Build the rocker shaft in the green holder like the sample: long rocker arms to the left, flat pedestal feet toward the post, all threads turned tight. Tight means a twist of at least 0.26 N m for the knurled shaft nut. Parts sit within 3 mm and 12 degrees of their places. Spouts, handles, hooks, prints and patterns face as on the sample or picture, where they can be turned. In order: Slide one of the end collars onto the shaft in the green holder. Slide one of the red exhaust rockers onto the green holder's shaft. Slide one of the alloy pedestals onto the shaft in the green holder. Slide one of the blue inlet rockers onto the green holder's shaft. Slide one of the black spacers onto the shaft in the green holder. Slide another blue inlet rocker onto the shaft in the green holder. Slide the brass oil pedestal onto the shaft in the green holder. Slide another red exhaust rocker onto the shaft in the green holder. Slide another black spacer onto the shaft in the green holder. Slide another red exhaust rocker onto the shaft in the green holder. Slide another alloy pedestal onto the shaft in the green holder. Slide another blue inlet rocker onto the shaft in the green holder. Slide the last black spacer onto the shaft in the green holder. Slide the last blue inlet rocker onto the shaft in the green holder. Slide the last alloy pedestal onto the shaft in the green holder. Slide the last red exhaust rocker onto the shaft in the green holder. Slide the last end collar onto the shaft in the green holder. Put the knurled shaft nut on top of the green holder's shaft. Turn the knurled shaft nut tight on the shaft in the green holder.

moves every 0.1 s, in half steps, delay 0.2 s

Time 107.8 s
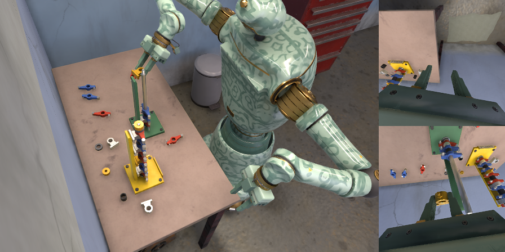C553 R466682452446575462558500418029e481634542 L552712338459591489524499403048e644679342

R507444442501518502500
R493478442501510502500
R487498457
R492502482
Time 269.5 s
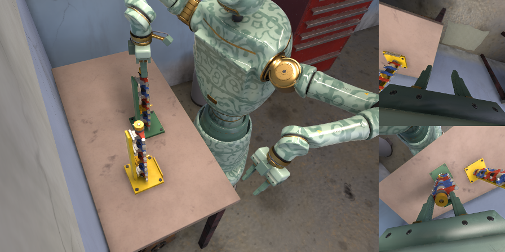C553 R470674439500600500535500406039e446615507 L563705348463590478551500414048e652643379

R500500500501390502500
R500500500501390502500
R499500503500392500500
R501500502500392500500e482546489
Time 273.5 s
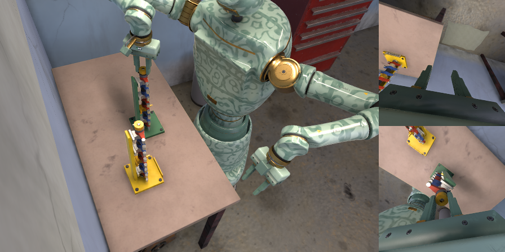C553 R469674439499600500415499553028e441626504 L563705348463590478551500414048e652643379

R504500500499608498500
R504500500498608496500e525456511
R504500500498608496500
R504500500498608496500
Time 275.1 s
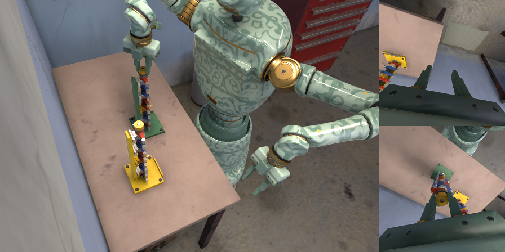C553 R469674439500600501586501449028e450609508 L563705348463590478551500414048e652643379

R501500497497606499500e499500503
R501500497497606499500e502498504
R499500498497608499500e506494504
R500500500497608499500
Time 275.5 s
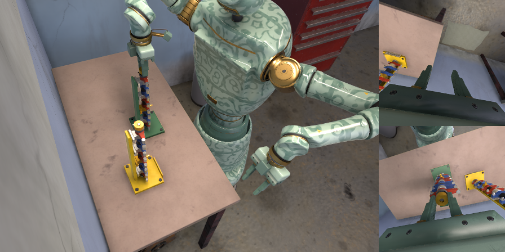C553 R469674439500600501514501401028e451609508 L563705348463590478551500414048e652643379

R500500500498600501500
R500500500498562501500
R500500500498522501500
R500500500498504501500
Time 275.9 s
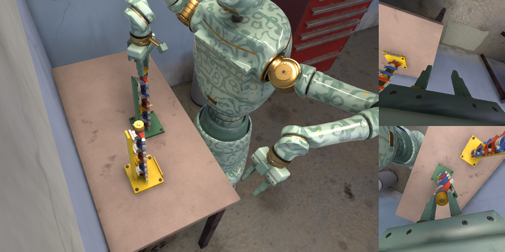C553 R469674439500600501452500412028e456604508 L563705348463590478551500414048e652643379

hold
R500500500498500501511
hold
hold
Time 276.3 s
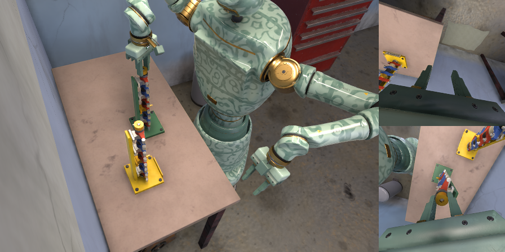C553 R469674439500600500448500415028e456603508 L563705348463590478551500414048e652643379

hold
R500498500500492500500
R500498500500454500500
R501500502500414500500
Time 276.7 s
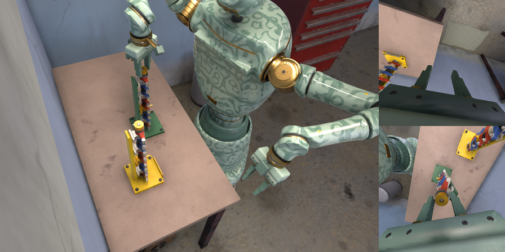C553 R469674439500600500448500414039e456604508 L563705348463590478551500414048e652643379

R501500502500394500500
R500498500500390500500
R500498500499390503500
R501500502499390503500
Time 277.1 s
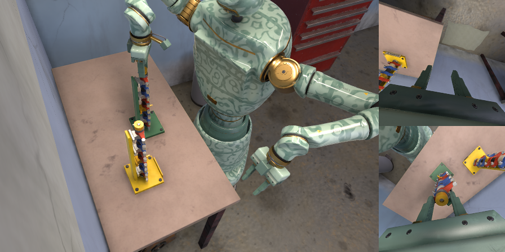C553 R469674439500600500520500402039e449612508 L563705348463590478551500414048e652643379

R501500502500390500500
R500500500500392500500
R500500500501392502500
R501500502501390502500e479548483
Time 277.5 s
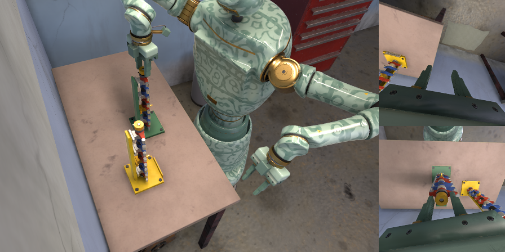C553 R469674439500600500585500447039e443621506 L563705348463590478551500414048e652643379

R501498502500390500500
R500500500500390500500
R501500502501392502500
R501500502501392502500
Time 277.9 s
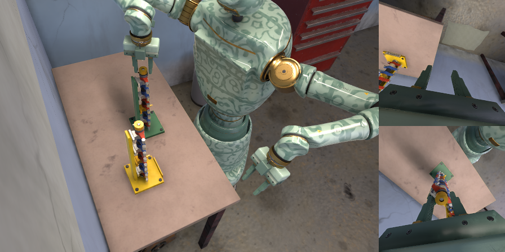C553 R469674439500600500596500527039e439631503 L563705348463590478551500414048e652643379

R503500501498390501500
R500500500498390501500
R500500500501390502500e497522488
R500498500501392502500e500502496
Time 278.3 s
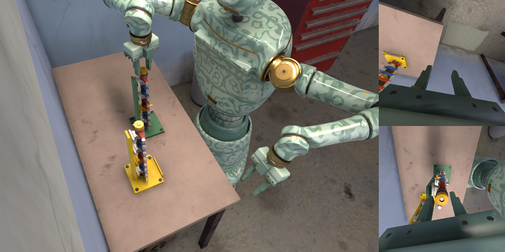C553 R470674439500600499555500584039e437639500 L563705348463590478551500414048e652643379

R503498501501392502500e500498500
R501498502498390501500e500502500
R501500502498390501500e501498502
R501500502500390500500e501496502
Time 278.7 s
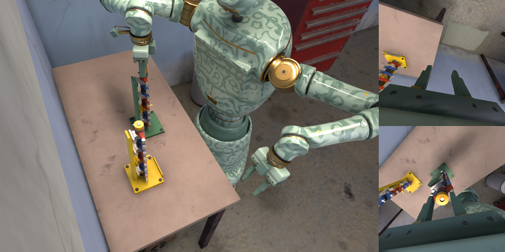C553 R470674439500600500476500597039e437640499 L563705348463590478551500414048e652643379

R502498499501390502500e500498500
R500498500499390503500e500498500
R501500502498390501500e500500500
R501500502500390500500e500500500
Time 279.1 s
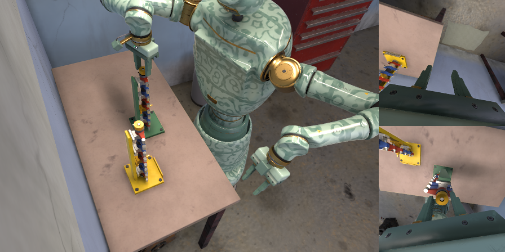C553 R470674438500600500408500540039e437639500 L563706348463590478551500414048e652643379

R501498502500390500500e501502497
R503498501501398502500e500500500
R502500499498436501500
R500500500
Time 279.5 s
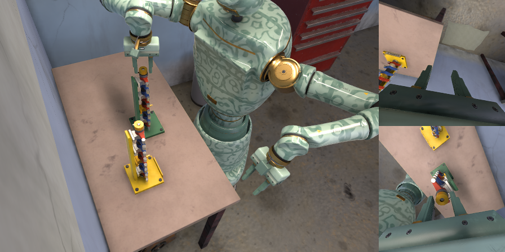C553 R470674439500600500408500462039e437639499 L563705348463590478551500414048e652643379

R498498501500496500500
R501498502
R503498501500502500461
R500500500500502500500
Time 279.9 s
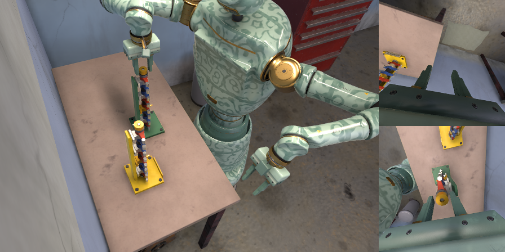C553 R470674439500600500412500452039e437640499 L563705348463590478551500414048e652643379

hold
hold
R501500502500508500500
R501500502500546500500
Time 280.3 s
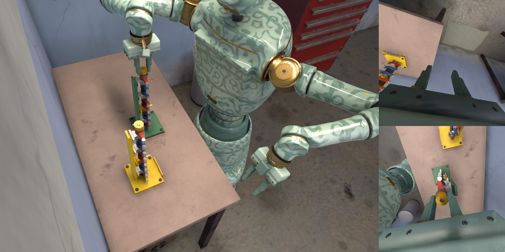C553 R470674438500600500412500453028e437640499 L563705348463590478551500414048e652643379

R503500501501586497500
R503500501501606497500
R503500501501610497500
R503500501501610497500
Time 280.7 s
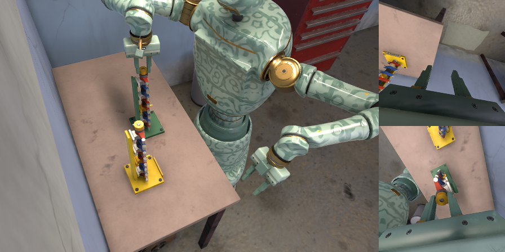C553 R469674438500600500400499493028e438634502 L563705348463590478551500414048e652643379

R503500503499612498500
R505500502499612498500
R504500500501610497500
R504500500498610496500e525452511
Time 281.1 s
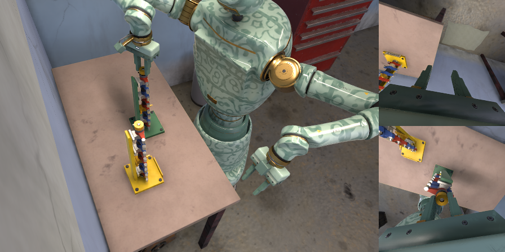C553 R469674439499600500435499576028e441625505 L563705348463590478551500414048e652643379

R504500500498612496500
R506500499498612496500
R506500499499610498500
R506500499499610498500
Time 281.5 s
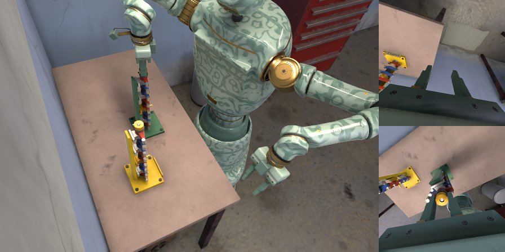C553 R469674439499600500501500600028e446615507 L563705348463590478551500414048e652643379

R505500498498612496500e516478506
R505500498498612496500e503496503
R505500498497610499500e500500500
R504500498497610499500e501498502
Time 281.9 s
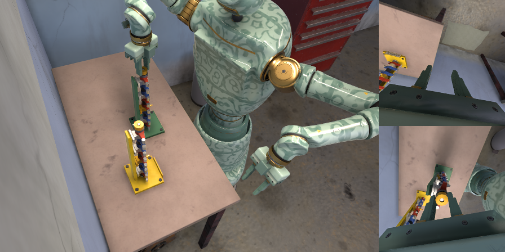C553 R469674439499600501581500559028e450610508 L563705348463590478551500414048e652643379

R503500497497612499500e500500500
R503500497497612499500e498502501
R503500497497610499500e497504499
R503500497497610499500e497504499
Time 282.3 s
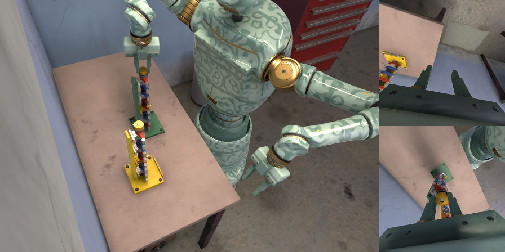C553 R469674439499600501598501481028e450609508 L563705348463590478551500414048e652643379

R501500497497610499500e497504499
R501500497497612499500e498502501
R501500497497612499500e498502501
R501500497497610499500e501500502
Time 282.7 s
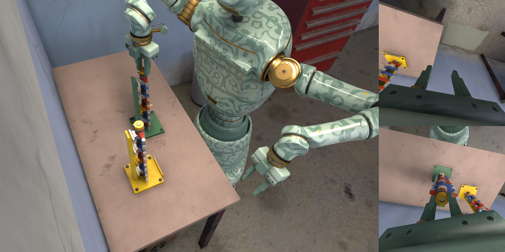C553 R469674439500600501553501415028e450609508 L563705348463590478551500414048e652643379

R501500497497610499500e508490503
R501500497497612499500
R499500498497604499500
R500500500497564499500
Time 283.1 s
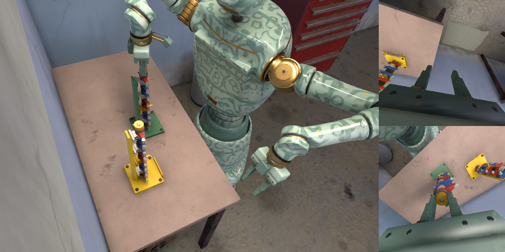C553 R469674439500600501484501401028e453606508 L563705348463590478551500414048e652643379

R500500500498522501500
hold
R500500500498500501500
R500500500498500501511
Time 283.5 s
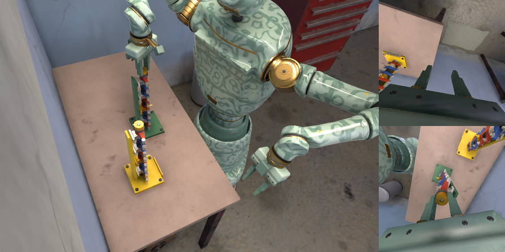C553 R469674439500600501448501415028e456603508 L563705348463590478551500414048e652643379

hold
hold
hold
R500498500500492500500
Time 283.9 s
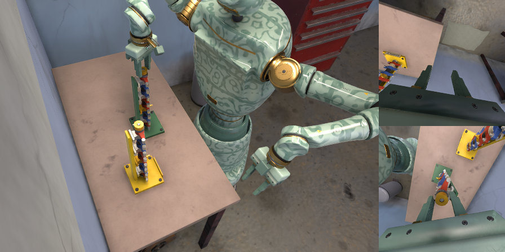C553 R469674439500600500447500415039e456603508 L563705348463590478551500414048e652643379

R500500500500454500500
R501500502500414500500
R501500502500394500500
R501498502500390500500
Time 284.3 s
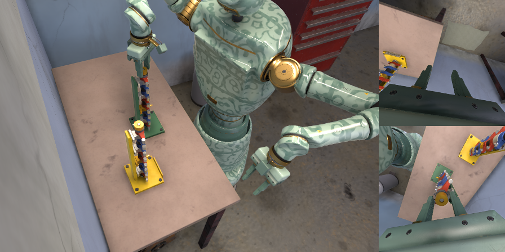C553 R469674439500600500478500402039e452607508 L563705348463590478551500414048e652643379

R500498500498390501500
R500500500499390503500
R501500502501390502500
R501500502501392502500
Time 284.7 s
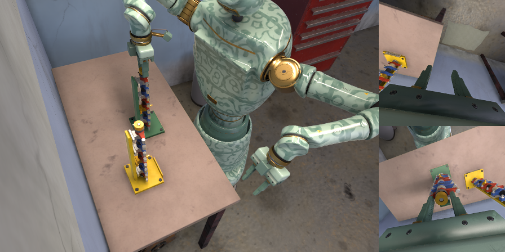C553 R470674439500600500565500424039e445616507 L563705348463590478551500414048e652643379

R500500500500392500500
R500500500500390500500
R500500500500390500500
R501500502501390502500
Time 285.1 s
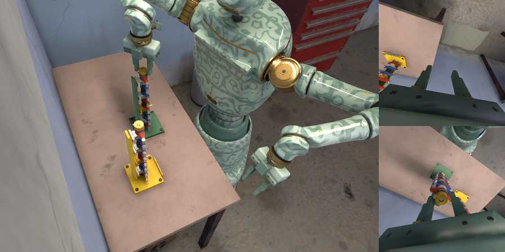C553 R469674439500600500600500496039e441625505 L563705348463590478551500414048e652643379

R501500502499392503500e484544485
R501500502498392501500
R501500502500390500500
R500500500501390502500
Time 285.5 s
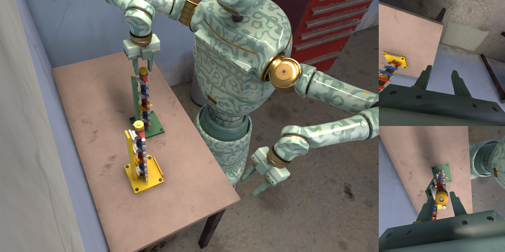C553 R470674439500600499578500562039e438635502 L563705348463590478551500414048e652643379

R502500499501390502500e496526486
R500500500499392503500e500504496
R501498502499392503500e501496502
R501498502501390502500e500500500
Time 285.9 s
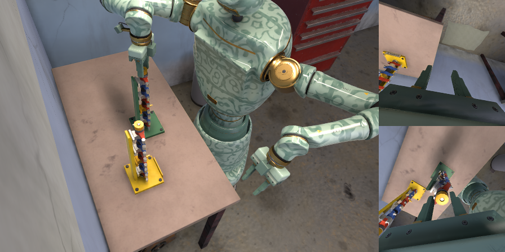C553 R470674438500600500507500600039e437640500 L563705348463590478551500414048e652643379

R501500502500390500500e500500500
R501500502500390500500e500500500
R500498500498390501500e500500500
R502498499498390501500e500500500
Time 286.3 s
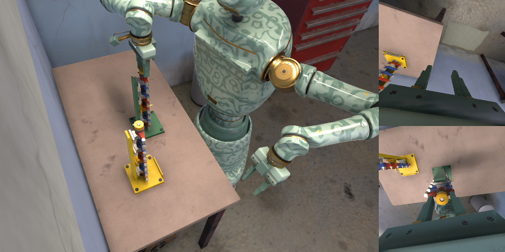C553 R469674439500600500425500566039e437640500 L563705348463590478551500414048e652643379

R501500502501390502500e501500497
R501500502501390502500e501500497
R501500502500390500500e499506498
R500500500498398501500e499506498
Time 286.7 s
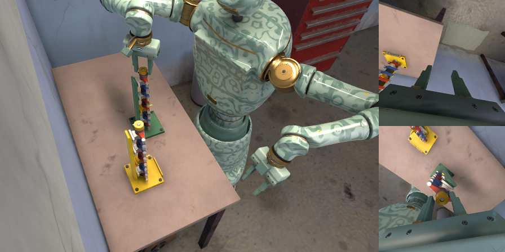C553 R470674439500600500401500490039e437640499 L563705348463590478551500414048e652643379

R500498500498436501500
R501498502500476500500
hold
hold
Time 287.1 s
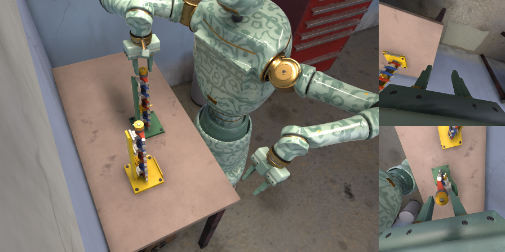C553 R470674439500600500412500452039e437641499 L563705348463590478551500414048e652643379

R500500500500502500461
hold
hold
hold
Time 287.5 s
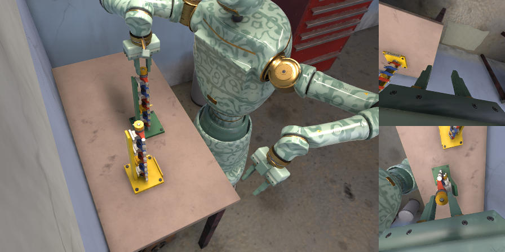C553 R470674439500600500412500453028e437641499 L563705348463590478551500414048e652643379

R503498501500508500500
R503500501500546500500
R503500501500586500500
R503500501500606500500
R503500501499610498500
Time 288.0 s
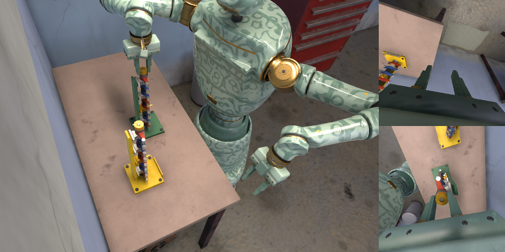C553 R469674439500600500403500474028e437637501 L563705348463590478551500414048e652643379

R503500501499610498500
R503500501501610497500
R504500500501610497500
R504500500499612498500
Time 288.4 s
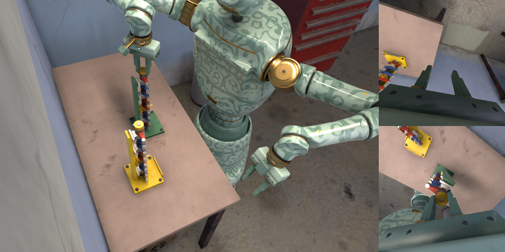C553 R469674439499600500415499552028e440628504 L563705348463590478551500414048e652643379

R504500500499610498500
R504500500498610496500e524454513
R504500498498610496500
R504500498499610498500
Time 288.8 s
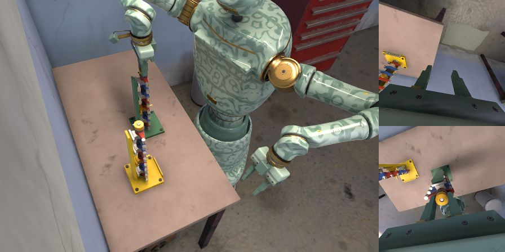C553 R469674439499600500481499598028e444618506 L563705348463590478551500414048e652643379

R504500498499610498500
R504500498499610498500e520472504
R504500498499610498500e508488503
R504500498499610498500e503496503
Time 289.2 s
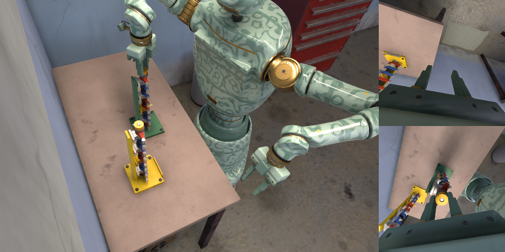C553 R469674439499600501559500581028e450610508 L563705348463590478551500414048e652643379

R504500498497612499500e502498504
R504500498497612499500e498502501
R504500498497610499500e496504502
R504500498497610499500e496504502
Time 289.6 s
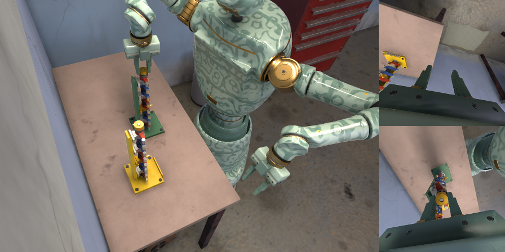C553 R469674439499600501599501511028e450609508 L563705348463590478551500414048e652643379

R504500498497610499500e496504502
R502500499497610499500e496504502
R502500499497610499500e496504502
R502500499497610499500e501498502
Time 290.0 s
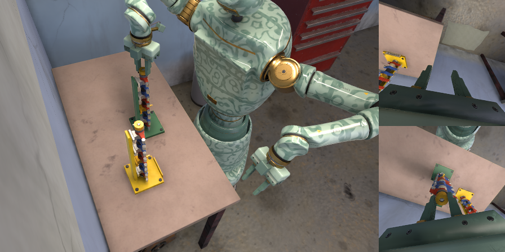C553 R469674439499600501576501435028e450610508 L563705348463590478551500414048e652643379

R502500499497610499500e506492504
R502500499497610499500
R502500499497610499500e517480503
R502500499497602499500
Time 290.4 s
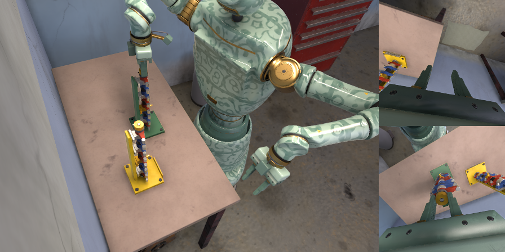C553 R469674439500600501504501400028e452607508 L563705348463590478551500414048e652643379

R502500499497564499500
R502500499497524499500
hold
hold
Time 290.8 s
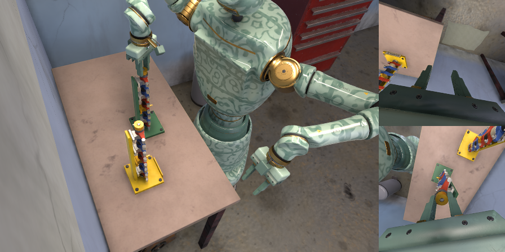C553 R469674439500600501447501415028e455604508 L563705348463590478551500414048e652643379

R502500499498498501511
hold
hold
hold
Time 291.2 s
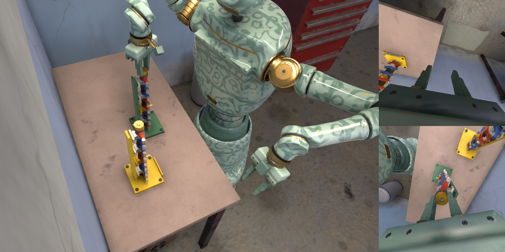C553 R469675439500600500447500415039e456603508 L563705348463590478551500414048e652643379

R498500501500492500500
R500500500500456500500
R500498500500416500500
R499498503500396500500
